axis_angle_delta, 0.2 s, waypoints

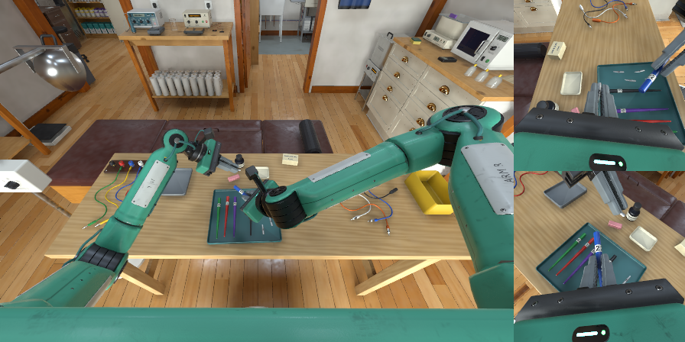R 483 31 145, 59 44 -68, 73 -64 23, 8. L 595 81 151, 5 -79 -61, -97 10 -20, 6. Camera 135 1 659, 66 0 -75, 0 -100 0

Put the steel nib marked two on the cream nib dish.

right position: -0.2 0.6 -1.8; rotation: 0.25 0.13 -0.96 12.0; gripper: 0.0
left position: 2.3 -1.7 -1.4; rotation: 0.00 0.31 0.95 11.6; gripper: 0.0
